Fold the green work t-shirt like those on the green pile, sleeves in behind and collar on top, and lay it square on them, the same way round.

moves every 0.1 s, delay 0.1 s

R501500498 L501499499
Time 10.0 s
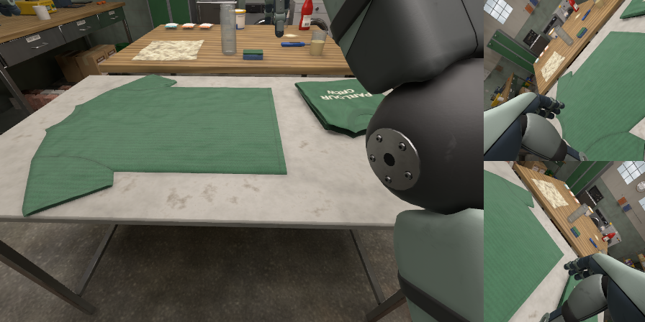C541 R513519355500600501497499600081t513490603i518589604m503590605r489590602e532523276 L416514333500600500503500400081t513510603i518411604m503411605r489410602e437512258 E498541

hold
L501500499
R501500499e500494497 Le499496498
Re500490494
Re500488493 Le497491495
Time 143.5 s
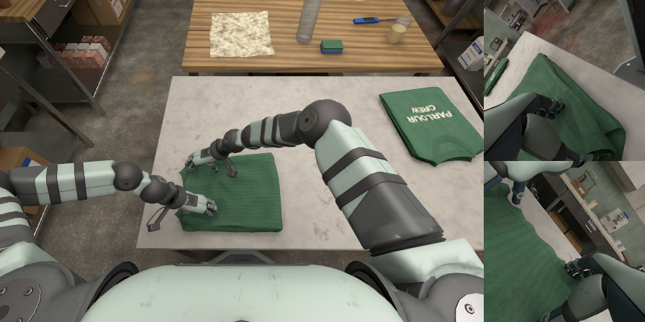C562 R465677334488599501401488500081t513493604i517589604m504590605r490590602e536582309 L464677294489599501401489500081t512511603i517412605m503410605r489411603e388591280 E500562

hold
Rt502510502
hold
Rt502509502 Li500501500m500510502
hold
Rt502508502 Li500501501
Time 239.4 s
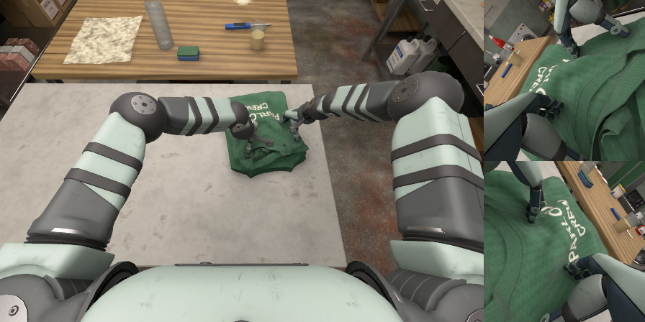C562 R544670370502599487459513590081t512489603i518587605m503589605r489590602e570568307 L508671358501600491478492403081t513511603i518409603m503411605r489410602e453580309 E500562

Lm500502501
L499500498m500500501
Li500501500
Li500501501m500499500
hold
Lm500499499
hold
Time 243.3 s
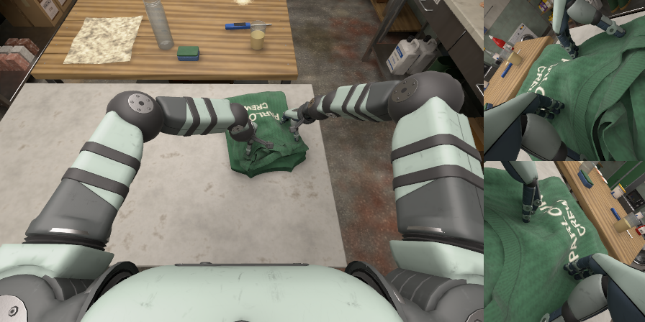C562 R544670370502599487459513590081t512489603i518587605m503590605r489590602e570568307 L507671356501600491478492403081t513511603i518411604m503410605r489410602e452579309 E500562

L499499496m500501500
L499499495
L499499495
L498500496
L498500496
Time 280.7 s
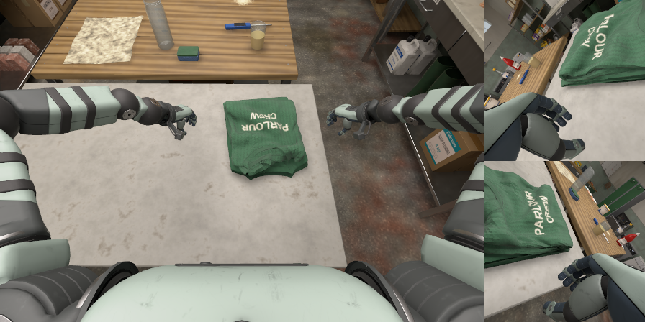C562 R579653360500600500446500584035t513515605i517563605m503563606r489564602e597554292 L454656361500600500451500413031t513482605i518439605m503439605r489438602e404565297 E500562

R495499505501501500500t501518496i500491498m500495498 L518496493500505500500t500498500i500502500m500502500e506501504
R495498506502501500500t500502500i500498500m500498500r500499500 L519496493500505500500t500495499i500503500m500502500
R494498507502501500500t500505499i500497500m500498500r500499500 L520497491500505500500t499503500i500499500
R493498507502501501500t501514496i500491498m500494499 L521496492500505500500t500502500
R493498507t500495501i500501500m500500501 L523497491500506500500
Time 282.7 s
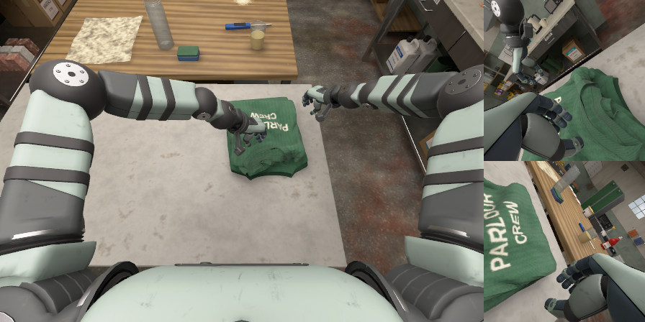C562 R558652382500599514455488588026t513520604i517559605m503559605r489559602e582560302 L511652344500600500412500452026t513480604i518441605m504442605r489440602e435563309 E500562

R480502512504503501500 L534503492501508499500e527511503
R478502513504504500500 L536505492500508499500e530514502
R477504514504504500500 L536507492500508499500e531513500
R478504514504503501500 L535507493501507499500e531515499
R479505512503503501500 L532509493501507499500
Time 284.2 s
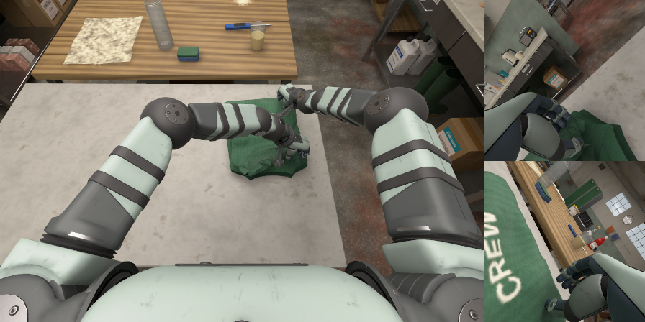C562 R538662396500596528468474591026t513520604i517559605m503559605r489559602e564577308 L544667338502600501402502481026t513480604i518441605m504442605r489440602e466580306 E500562

R500508498 L499509499
R500508498 L499510499
R499508498 L499509499
R499507499 L499508498
R499507498 L498508499m500499500
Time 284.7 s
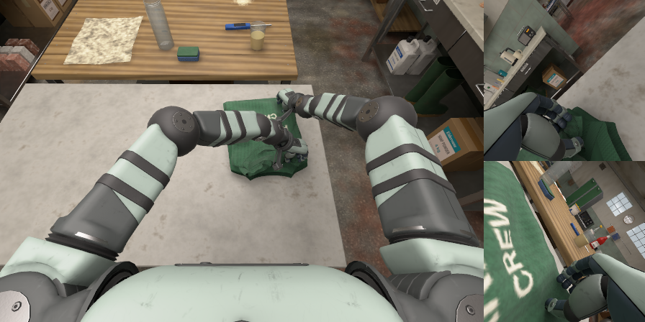C562 R539667396500596528468474591026t513520604i517559605m503559605r489559602e563581308 L544671339502600501402502481026t513480604i518441605m504442605r489440602e468584305 E500562

R499506499 L498508499r500501500
R499505499 L498507499
R499503498 L499504499
Lr501500499
hold
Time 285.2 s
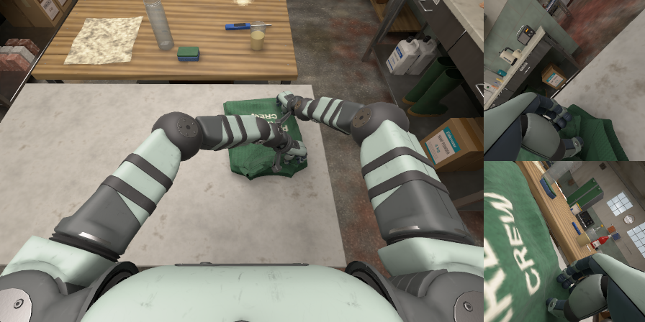C562 R539670396500596528468474591026t513520604i517559605m503559605r489559602e562585308 L544675339503600501402503482026t513480604i518441605m504442605r489441602e469587305 E500562

Lt499501501m500499501
Li499500501
Lr500499501
Lm499498501
Li500501500r499500501
hold
hold
Rt499498501
hold
Li501500499
Lt500500499m500498501
Rt500499500 Lm501498501
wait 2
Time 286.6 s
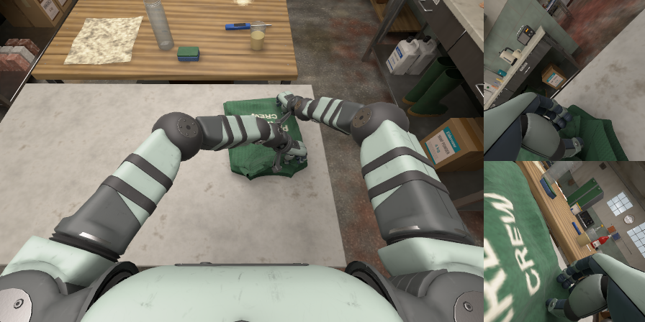C562 R539670396500596528468474591026t512520605i517559605m503559605r489559602e562585308 L544675339503600501402503482026t513480604i518441605m503441605r489441602e469587305 E500562

R500501499
R500502499t500498499 L498501499
R499502499 Lr501500500
R499501499 Lt500500501
Rt501498500 L499501499t500501501i499499501m500499501
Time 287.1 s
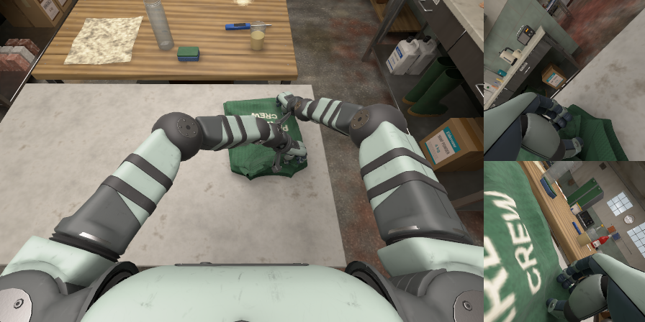C562 R539671397500596528468474591026t512520604i517559605m503559605r489559602e562586308 L544675339503600501402503482026t513480604i518441605m504441605r490441602e469587305 E500562

Lt500496500i499502500m500502500r500503500
R499500499 Lt501489498i499506499m500504499r499506500
R498500500t500498501 Lt500490498m500504499r499507500
R498500501 Lt500495499i500503500
R498500501 Lt499500500r500504500
R497499502 Lt500502501
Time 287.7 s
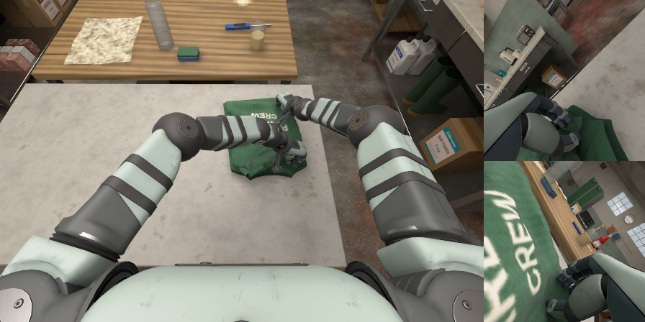C562 R538671397500596528468474591027t513519604i517558605m503559605r489559602e561587308 L544675339503600501402503482014t513472603i517446604m504445604r489446602e469587305 E500562

R496499502 Li500499500r500503500
R496499503t500499500 Lt500502500m500501501
R496500503 Lr500503499
R496499503t500501500
R496499504
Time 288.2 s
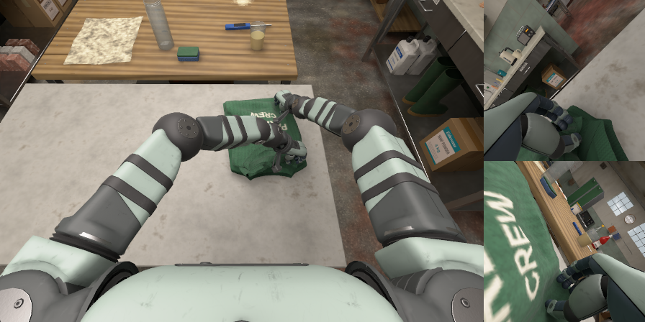C562 R537671399500596527468474591028t513518605i517558605m503559605r489559602e558589308 L544675339503600501402503482016t513475604i517446605m504447605r489449603e469587305 E500562

R496499504
R495499504 Lt499501501
R495499505t500502500
R495500503
hold
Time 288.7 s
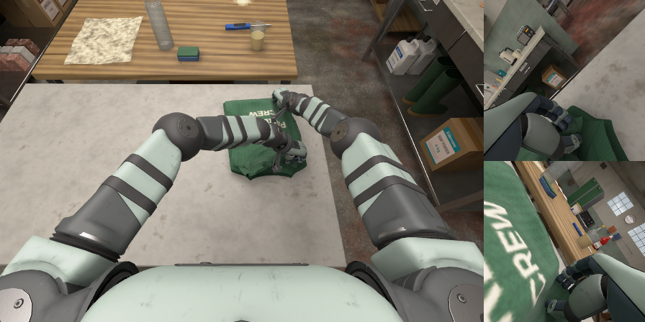C562 R535671402500596527468474591028t512518605i517558605m503559605r489559602e554595307 L544675339503600501402503482017t513476604i517446605m504447605r489449602e469587305 E500562

R499498499t501502500
Rt501502500 Lt500499500
hold
Rt501502500 Li500500501
Lr501502500
Rt501502500
Rt501502499 Lt500499500i500501500m500501501r500503500
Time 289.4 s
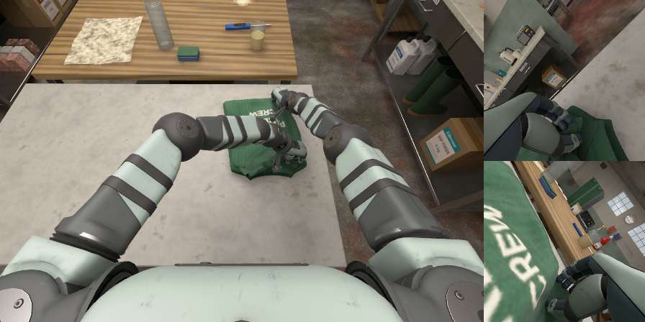C562 R535671403500596528468474591026t513519605i517558605m503559605r489559602e552598306 L544675339503600501402503482016t513475605i517446605m504447605r489450602e469587305 E500562

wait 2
Lt500499500r500503500
Rt500501500 Li500501500m500501500
hold
Lt500498500
hold
R499498497t500497500i500504500m500504500r500504500 Lt499500500i500499500m500499500r500500499
R499497497t500492500i500507500m500507500r500508500 Lt499507500i501492501m499492501r500491500
R499495497t500487500i500510500m500510500r500510500 L498500499t499515500i501485501m500485501r500484500
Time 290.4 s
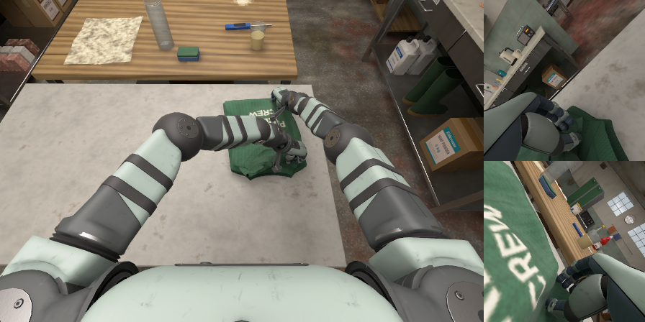C562 R535671403500596528468474591029t513519604i517560605m503561605r489561602e552597306 L545675339503600501402503482014t513474605i517447605m504449605r489451603e469587305 E500562

R499494497t500487500i500508500r500508500 L498498499t500516500i500484500m500485500r501481499
R499492498t500488500 L498496499i500487499m500485500r501483499
R499491497 L499495498t500507499i500491498m500488499r501487499
R500488497 L500493498t500504499i500497499m500491499r501491499
R500487497t500501500 L499491499t500501499i500501500m500494499
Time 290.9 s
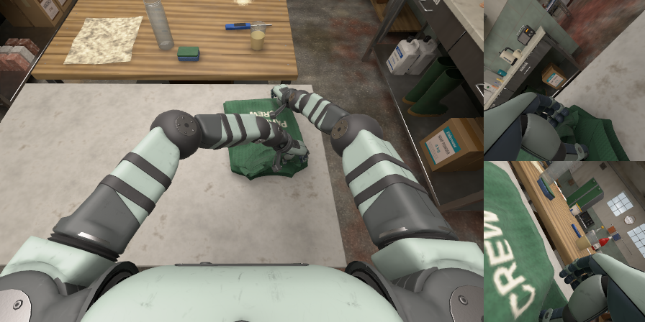C562 R534668403500596528468474591053t513504604i517569605m503569605r489570602e554592307 L544674338502600501402503481050t513491605i518428605m504429605r490428602e469586305 E500562

R500486497t500504500 L499488499m500497500r500501500
R499485497t500505500 L499484499m500502501r499504501
R499484496 L499482498m500504501
R499484495 L499481499t500500501m500505501r499503500
R500485496 L499482499
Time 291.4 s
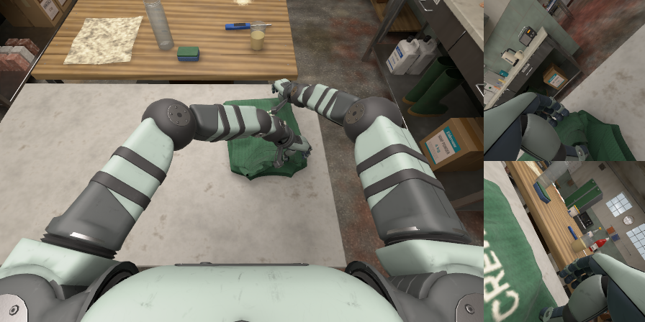C562 R535661402500596528468474591049t513508604i517569605m503569605r489570602e558582309 L544666338502600501402502481049t513491604i518430605m504428605r490429602e467581306 E500562

R500487496t500501500 L499483498r500501500
R499490497e505497500 L498487498
R499494498e503502500
hold
hold
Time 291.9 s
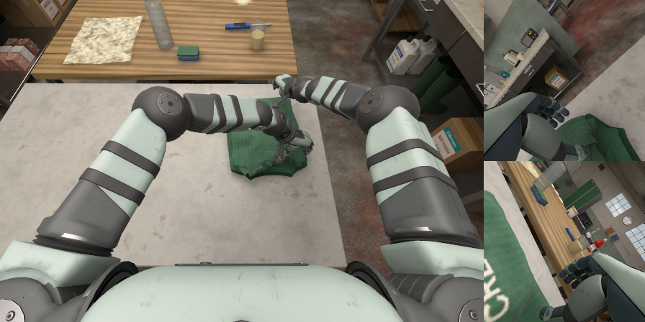C562 R535656401500596528468474591048t513509604i517569605m503569605r489570602e561576309 L544660338502600501402502481048t513491605i518430605m504430606r489430602e465575307 E500562

hold
R504497496499499500500 L493497498500499500500
R509495493 L485494497500497500500e483498504
R513494491499498500500 L481492496500496500500e479495505
R514494490498498500500 L478492495500495500500
R516493490498498500500 L476491495500494500500
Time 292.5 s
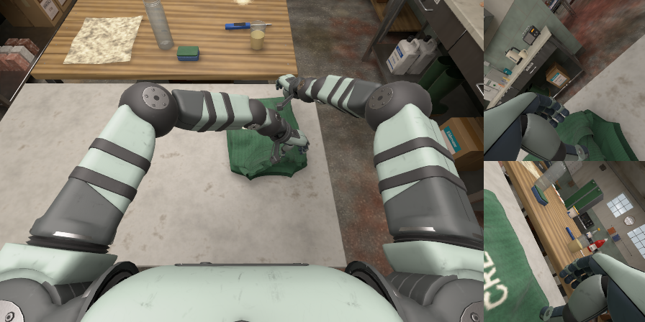C562 R538654399500596526467475591048t513509604i517569605m503569605r489570602e564573309 L539658337502600500403502478048t513491605i518430605m504430606r489430602e459573308 E500562

R517493488498498499500 L475491495500494500500
R517493486498498499500 L473491495500494501500
R518493485497498499500 L471491494500493501500
R519493484497497499500 L469491494500493501500
R519493482497497500500 L467491494500493501500
